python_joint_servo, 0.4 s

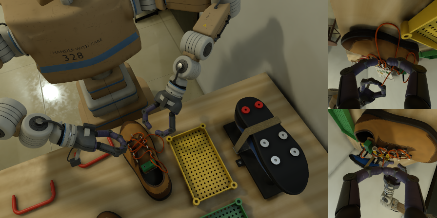R joints 115 27 -95 89 -37 16 -30, 529 -3 154, 28 75 -59, -86 -7 -50, 0, tips 0 -9 130, 0 8 131. L joints 113 43 -104 108 -33 7 12, 495 85 81, 33 -70 -63, 88 46 -5, 17, tips 0 17 130, 0 -17 131. Torso joints 299. Base. Camera 802 30 794, -45 15 -88, 42 91 -5
right.servo_j([2.002, 0.472, -1.662, 1.557, -0.654, 0.280, -0.527])
right.gripper.move(0.000)
right.move_thumb(0.000, -0.009, 0.130)
right.move_index(0.000, 0.008, 0.131)
left.servo_j([1.974, 0.751, -1.813, 1.892, -0.571, 0.115, 0.203])
left.gripper.move(0.017)
left.move_thumb(0.000, 0.017, 0.130)
left.move_index(0.000, -0.017, 0.131)
torso.move(0.299)
base.move(0.000, 0.000, 0.000)

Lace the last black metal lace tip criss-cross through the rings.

right.move_thumb(0.000, -0.003, 0.127)
right.move_index(0.000, -0.002, 0.126)
left.servo_j([1.913, 0.759, -1.799, 1.961, -0.549, 0.001, 0.341])
left.move_index(0.000, -0.016, 0.131)
